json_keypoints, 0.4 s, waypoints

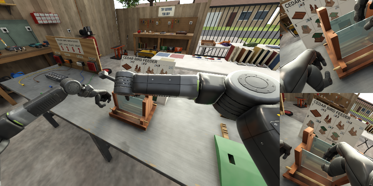R 516 161 156, 15 26 -95, 97 -22 10, 7, tips 15 36 124, 24 59 125, 6 58 126, -10 43 56, -22 41 51. L 521 315 68, -8 -30 -95, -97 26 0, 8, tips 18 -30 106, 18 -63 108, 7 -43 74, -10 -40 66, -22 -39 59. Base. Head 11 31. Camera 133 21 491, 78 16 -61, 19 -98 -2
{"right": {"points": [497.2, 130.4, 270.1, 502.4, 164.1, 154.2, 529.0, 158.1, 156.9], "thumb": [15.1, 35.8, 124.0], "index": [23.9, 58.6, 125.2], "middle": [5.8, 57.8, 125.7], "ring": [-10.5, 42.9, 56.3], "little": [-22.2, 41.5, 50.9]}, "left": {"points": [531.0, 351.2, 182.4, 507.8, 319.0, 68.3, 534.9, 311.9, 68.2], "thumb": [17.6, -30.3, 106.5], "index": [17.6, -63.4, 108.1], "middle": [6.6, -43.4, 74.3], "ring": [-9.8, -39.9, 65.9], "little": [-21.8, -39.5, 59.1]}, "base": [0.0, 0.0, 0.000], "head": [0.196, 0.549]}

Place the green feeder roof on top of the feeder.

{"right": {"points": [497.1, 130.4, 270.4, 496.7, 165.4, 153.9, 534.8, 156.8, 157.8], "thumb": [15.1, 30.3, 123.9], "index": [23.8, 64.1, 125.2], "middle": [5.8, 65.0, 125.7], "ring": [-10.4, 41.1, 63.2], "little": [-20.7, 38.6, 58.6]}, "left": {"points": [530.9, 351.2, 182.5, 507.6, 319.1, 68.4, 534.9, 311.9, 68.4], "index": [17.3, -63.3, 108.1], "middle": [6.5, -43.5, 74.5], "ring": [-9.8, -40.3, 66.0], "little": [-21.6, -39.5, 59.2]}, "base": [0.2, 0.2, 0.000]}
